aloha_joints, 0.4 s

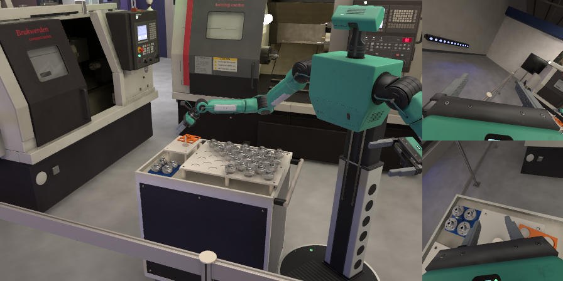R joints -7 49 25 76 -135 49 2, 506 -809 185, 60 -33 -72, -48 -88 0, 56. L joints -17 40 43 127 -88 48 -11, 486 452 501, 90 -43 -7, -39 -87 31, 110. Torso joints 855. Base. Camera 1452 994 973, -51 -77 -39, -84 55 0
[-0.298, 0.697, 0.747, 2.225, -1.531, 0.845, -0.192, 1.00, -0.125, 0.854, 0.442, 1.328, -2.352, 0.852, 0.038, 0.51, 0.855, 0.000, 0.000, 0.000]

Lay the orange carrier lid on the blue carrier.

[-0.297, 0.696, 0.744, 2.223, -1.533, 0.843, -0.193, 1.00, -0.384, 0.812, 0.681, 1.390, -2.244, 0.809, -0.057, 0.51, 0.856, 0.000, 0.000, 0.000]
